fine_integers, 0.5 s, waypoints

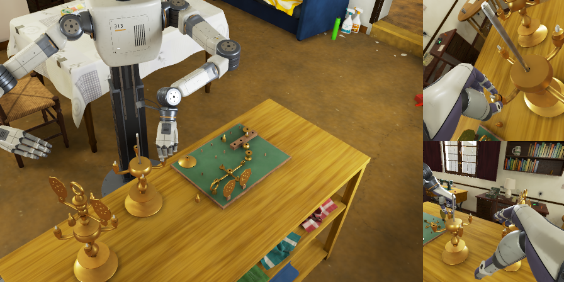R 550 -425 1178, 2 69 -72, 79 44 44, 96, tips 15 -12 123, 21 106 124, 4 106 125, -13 107 122, -28 104 102. L 619 -22 1064, 0 -1 -100, -92 39 0, 4, tips 15 -34 124, 15 -62 125, 7 -44 65, -10 -41 58, -22 -41 52. Base. Camera 1721 -324 2156, -68 31 -66, 38 93 4
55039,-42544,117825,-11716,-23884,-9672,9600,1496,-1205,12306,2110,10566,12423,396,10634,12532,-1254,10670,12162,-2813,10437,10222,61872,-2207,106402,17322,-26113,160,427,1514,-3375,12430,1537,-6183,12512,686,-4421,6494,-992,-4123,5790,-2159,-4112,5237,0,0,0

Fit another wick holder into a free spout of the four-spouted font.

55040,-42571,117809,-11717,-23888,-9670,9600,1492,-1200,12307,2113,10562,12425,393,10631,12533,-1256,10666,12164,-2814,10434,10224,61865,-2225,106001,17265,-26246,78,0,1561,-3525,12429,1587,-5930,12461,674,-4413,6529,-1000,-4140,5775,-2125,-4114,5227,19,37,-6
